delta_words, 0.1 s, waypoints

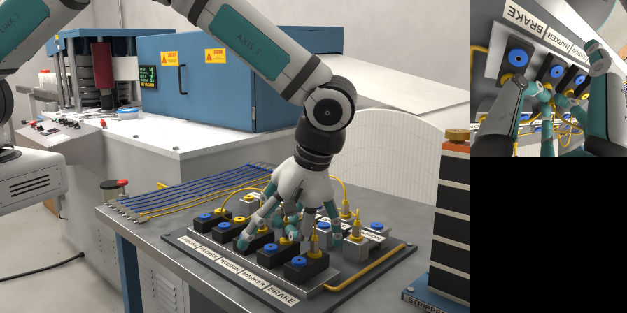R 82 314 655, -22 93 28, -22 -33 92, 10, tips 0 -9 129, 89 -29 145, 12 9 133, -12 10 133, -89 -29 146. Base. Camera 1189, -1 26 97, 100 3 0

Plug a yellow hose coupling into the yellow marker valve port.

R down 6 tipaway 0 close 10t500503497i500500501m491494494r508495493l500500500 B500499500
